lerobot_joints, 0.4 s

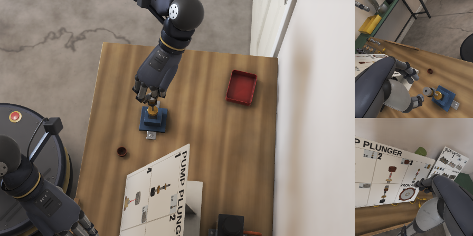R joints 97 14 -73 81 -120 93 -118, 622 -8 312, 0 0 -100, 100 0 0, 96, tips 15 -12 123, 21 106 124, 4 106 125, -13 107 122, -28 104 102. L joints 57 54 -30 82 101 -104 -63, 514 343 198, 0 0 -100, -3 100 0, 31, tips 15 -25 124, 23 -70 125, 6 -71 125, -10 -40 66, -21 -39 60. Torso joints 717. Base. Camera 927 -73 1360, -25 31 -92, 77 64 1
{"right_j1.pos": 97.2, "right_j2.pos": 14.2, "right_j3.pos": -73.4, "right_j4.pos": 80.9, "right_j5.pos": -119.8, "right_j6.pos": 93.1, "right_j7.pos": -118.4, "right_grip.pos": 100, "right_thumb_x.pos": 14.9, "right_thumb_y.pos": -12.0, "right_thumb_z.pos": 123.1, "right_index_x.pos": 21.1, "right_index_y.pos": 105.6, "right_index_z.pos": 124.2, "right_middle_x.pos": 4.0, "right_middle_y.pos": 106.3, "right_middle_z.pos": 125.3, "right_ring_x.pos": -12.5, "right_ring_y.pos": 106.7, "right_ring_z.pos": 121.6, "right_little_x.pos": -28.2, "right_little_y.pos": 104.4, "right_little_z.pos": 102.2, "left_j1.pos": 56.7, "left_j2.pos": 54.1, "left_j3.pos": -30.0, "left_j4.pos": 82.1, "left_j5.pos": 101.2, "left_j6.pos": -103.9, "left_j7.pos": -63.3, "left_grip.pos": 32, "left_thumb_x.pos": 15.4, "left_thumb_y.pos": -24.9, "left_thumb_z.pos": 124.2, "left_index_x.pos": 23.2, "left_index_y.pos": -70.2, "left_index_z.pos": 125.1, "left_middle_x.pos": 6.1, "left_middle_y.pos": -71.3, "left_middle_z.pos": 125.3, "left_ring_x.pos": -9.9, "left_ring_y.pos": -39.9, "left_ring_z.pos": 66.0, "left_little_x.pos": -21.1, "left_little_y.pos": -38.9, "left_little_z.pos": 59.6, "t1.pos": 716.8, "forward.pos": 0.0, "left.pos": 0.0, "turn_left.pos": 0.0}

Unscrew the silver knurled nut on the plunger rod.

{"right_j1.pos": 97.2, "right_j2.pos": 14.2, "right_j3.pos": -73.4, "right_j4.pos": 81.0, "right_j5.pos": -119.8, "right_j6.pos": 93.1, "right_j7.pos": -118.4, "right_grip.pos": 100, "right_thumb_x.pos": 14.9, "right_thumb_y.pos": -12.0, "right_thumb_z.pos": 123.1, "right_index_x.pos": 21.1, "right_index_y.pos": 105.6, "right_index_z.pos": 124.3, "right_middle_x.pos": 3.9, "right_middle_y.pos": 106.3, "right_middle_z.pos": 125.3, "right_ring_x.pos": -12.6, "right_ring_y.pos": 106.7, "right_ring_z.pos": 121.6, "right_little_x.pos": -28.2, "right_little_y.pos": 104.3, "right_little_z.pos": 102.2, "left_j1.pos": 60.3, "left_j2.pos": 53.5, "left_j3.pos": -37.6, "left_j4.pos": 77.9, "left_j5.pos": 104.2, "left_j6.pos": -105.6, "left_j7.pos": -73.7, "left_grip.pos": 29, "left_thumb_x.pos": 14.8, "left_thumb_y.pos": -24.8, "left_thumb_z.pos": 124.6, "left_index_x.pos": 24.2, "left_index_y.pos": -68.6, "left_index_z.pos": 125.7, "left_middle_x.pos": 6.1, "left_middle_y.pos": -68.7, "left_middle_z.pos": 125.5, "left_ring_x.pos": -9.9, "left_ring_y.pos": -39.9, "left_ring_z.pos": 66.4, "left_little_x.pos": -21.5, "left_little_y.pos": -39.0, "left_little_z.pos": 59.0, "t1.pos": 716.7, "forward.pos": 0.2, "left.pos": 0.0, "turn_left.pos": 0.0}
